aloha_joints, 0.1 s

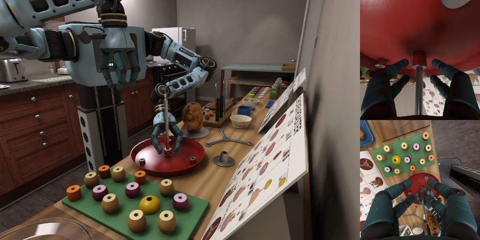R joints 97 48 -76 109 101 -107 -117, 429 -178 1102, 1 0 -100, -100 -1 -1, 28, tips 19 -22 131, 19 22 131, -19 18 131, -19 -18 131. L joints 62 33 -102 120 15 -63 -16, 421 -15 846, 57 -36 -74, 53 85 0, 44, tips 19 30 131, 19 -30 131, -19 -30 131, -19 30 131. Torso joints 709. Base. Camera 929 -462 1197, -66 67 -34, 71 70 -2
[1.085, 0.576, -1.774, 2.096, 0.258, -1.099, -0.271, 0.40, 0.019, 0.030, 0.131, 0.019, -0.030, 0.131, -0.019, -0.030, 0.131, -0.019, 0.030, 0.131, 1.695, 0.844, -1.319, 1.911, 1.761, -1.865, -2.050, 0.25, 0.019, -0.022, 0.131, 0.019, 0.022, 0.131, -0.019, 0.018, 0.131, -0.019, -0.018, 0.131, 0.709, 0.000, 0.000, 0.000]

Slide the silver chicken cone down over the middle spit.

[1.091, 0.581, -1.774, 2.112, 0.276, -1.114, -0.277, 0.40, 0.019, 0.030, 0.131, 0.019, -0.030, 0.131, -0.019, -0.030, 0.131, -0.019, 0.030, 0.131, 1.695, 0.844, -1.319, 1.911, 1.761, -1.865, -2.050, 0.25, 0.019, -0.023, 0.131, 0.019, 0.022, 0.131, -0.019, 0.018, 0.131, -0.019, -0.018, 0.131, 0.709, 0.000, 0.000, 0.000]
